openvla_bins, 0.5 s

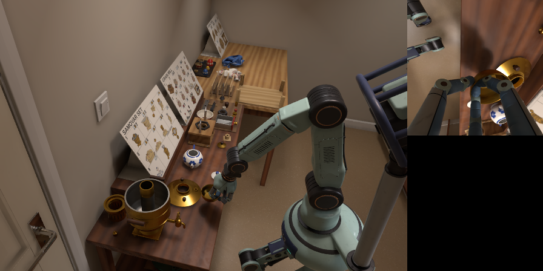R 59 256 1232, -24 67 70, -77 -57 28, 0, tips 0 -10 144, 6 4 142, -4 4 142. Base. Camera 1039, 6 -79 -61

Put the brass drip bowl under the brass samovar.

108 195 66 130 111 113 30 128 128 128 128 128 128 128 128 128 128 128 128
